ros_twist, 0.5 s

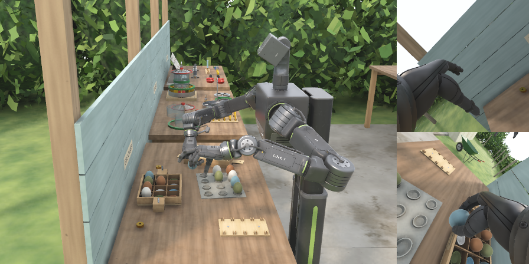R 414 -76 139, -1 0 -100, 9 100 0, 35, tips 13 15 104, 20 63 105, 5 63 105, -9 35 47, -18 35 43. L 420 400 321, 57 -5 -82, -81 7 -57, 81, tips 13 11 103, 20 -89 104, 5 -90 105, -8 -34 56, -18 -32 50. Base. Camera 437 1704 882, -3 -95 -32, -100 3 0

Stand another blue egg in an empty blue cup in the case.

right_twist: {linear: {x: 0.156, y: -0.062, z: -0.001}, angular: {x: 0.00, y: -0.01, z: -0.73}}
right_gripper: {position: 0.020}
right_thumb: {thumb_x: 0.000, thumb_y: 0.000, thumb_z: 0.000}
right_index: {index_x: 0.000, index_y: 0.000, index_z: 0.000}
right_middle: {middle_x: 0.000, middle_y: 0.000, middle_z: 0.000}
right_ring: {ring_x: 0.000, ring_y: 0.000, ring_z: 0.000}
right_little: {little_x: 0.000, little_y: 0.000, little_z: 0.000}
left_twist: {linear: {x: 0.000, y: 0.000, z: 0.000}, angular: {x: 0.00, y: 0.00, z: 0.00}}
left_gripper: {position: 0.081}
left_thumb: {thumb_x: 0.000, thumb_y: 0.000, thumb_z: 0.000}
left_index: {index_x: 0.000, index_y: 0.000, index_z: 0.000}
left_middle: {middle_x: 0.000, middle_y: 0.000, middle_z: 0.000}
left_ring: {ring_x: 0.000, ring_y: 0.000, ring_z: 0.000}
left_little: {little_x: 0.000, little_y: 0.000, little_z: 0.000}
cmd_vel: {linear: {x: 0.000, y: 0.000}, angular: {z: 0.000}}
